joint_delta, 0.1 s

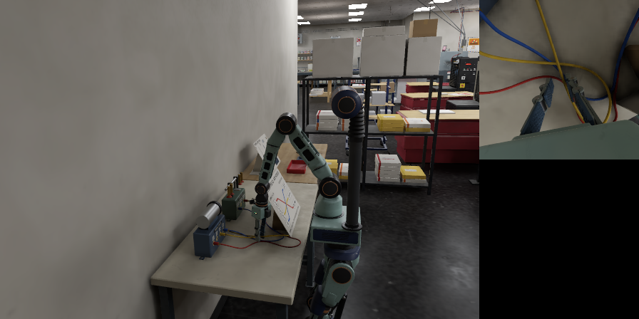R joints -8 28 -7 137 5 11 21, 377 2 897, 8 -4 -100, -39 -92 0, 30. Torso joints 429. Base. Camera -41 1718 1819, 28 -92 -27, -96 -28 -4

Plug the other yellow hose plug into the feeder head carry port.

R496483494499497518501500 B500500500
